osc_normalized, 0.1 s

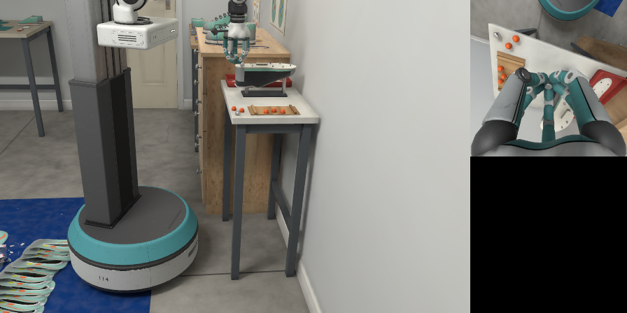R 445 140 996, 1 0 -100, 27 96 0, 15, tips 0 -15 145, 15 -5 145, 9 13 145, -9 12 145, -14 -5 145. Camera 830 -1531 1379, -20 88 -43, 97 23 3

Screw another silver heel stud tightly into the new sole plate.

[0.025, 0.075, 0.009, 0.011, 0.007, 0.302, 1.00, 0.000, 0.000, 0.000, 0.000, 0.000, 0.000, 0.000, 0.000, 0.000, 0.000, 0.000, 0.000, 0.000, 0.000, 0.000]
